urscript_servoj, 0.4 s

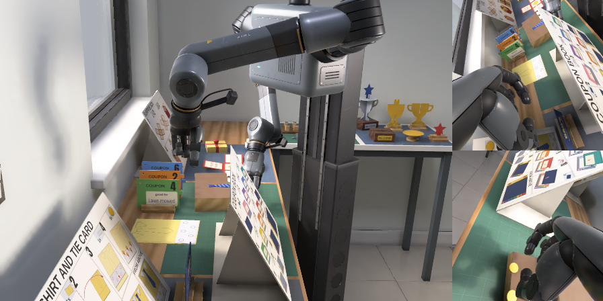R joints -50 46 -51 115 -57 -21 57, 107 -99 57, -1 0 -100, 81 59 -1, 11, tips 17 27 108, 26 65 109, 6 44 75, -13 40 67. L joints 85 69 -90 99 124 -67 -76, 540 205 334, 8 19 -98, 37 91 21, 10, tips 17 -28 107, 26 -65 109, 6 -44 74, -13 -40 67. Torso joints 830. Base. Camera 1070 1074 717, -55 -77 -32, -82 58 1
servoj([-0.8770, 0.7964, -0.8901, 2.0155, -0.9930, -0.3633, 0.9937]) # right
rq_move(226) # right
set_thumb([0.017, 0.027, 0.108]) # right
set_index([0.026, 0.065, 0.109]) # right
set_middle([0.006, 0.044, 0.075]) # right
set_ring([-0.013, 0.040, 0.067]) # right
servoj([1.4878, 1.2079, -1.5669, 1.7231, 2.1621, -1.1629, -1.3203]) # left
rq_move(228) # left
set_thumb([0.017, -0.028, 0.107]) # left
set_index([0.026, -0.065, 0.109]) # left
set_middle([0.006, -0.044, 0.074]) # left
set_ring([-0.013, -0.040, 0.067]) # left
set_torso([0.830])
set_base([0.000, 0.000, 0.0000])

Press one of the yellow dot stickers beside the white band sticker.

servoj([-0.8738, 0.7871, -0.8873, 2.0016, -0.9978, -0.3557, 0.9970]) # right
set_thumb([0.017, 0.027, 0.107]) # right
set_index([0.026, 0.066, 0.109]) # right
set_ring([-0.013, 0.040, 0.066]) # right
servoj([1.4868, 1.2109, -1.5666, 1.7253, 2.1616, -1.1630, -1.3210]) # left
rq_move(227) # left
set_thumb([0.018, -0.027, 0.107]) # left
set_index([0.026, -0.066, 0.109]) # left
set_base([0.000, 0.000, 0.0004])
